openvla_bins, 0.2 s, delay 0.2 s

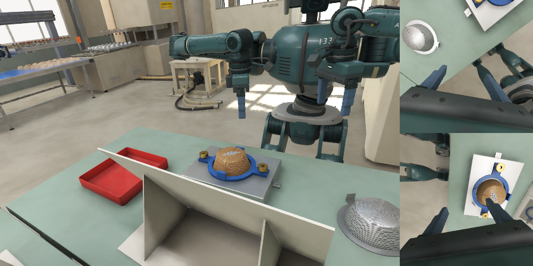R 138 -80 748, 12 88 45, -15 47 -87, 87. L 365 -78 627, 12 88 46, -14 -44 89, 88. Base. Camera 478, -11 -88 -45

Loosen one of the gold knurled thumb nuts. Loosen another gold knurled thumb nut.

113 137 128 137 200 165 179 107 140 131 134 187 158 179 128 128 128
